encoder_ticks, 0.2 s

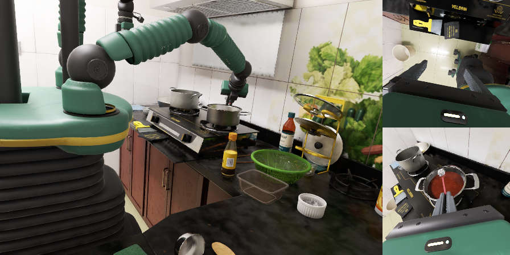R joints -5 59 15 60 47 36 98, 717 106 255, 37 69 -63, 86 -51 -5, 6. L joints 31 -6 -9 107 -1 78 -40, 300 408 425, 0 0 -100, 0 -100 0, 110. Torso joints 638. Base. Camera -38 -872 450, 48 84 -26, 88 -48 9
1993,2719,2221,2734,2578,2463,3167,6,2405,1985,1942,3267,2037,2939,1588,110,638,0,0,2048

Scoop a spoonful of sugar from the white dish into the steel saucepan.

1973,2729,2215,2713,2575,2457,3185,4,2404,1984,1942,3267,2038,2940,1589,110,638,0,0,2048
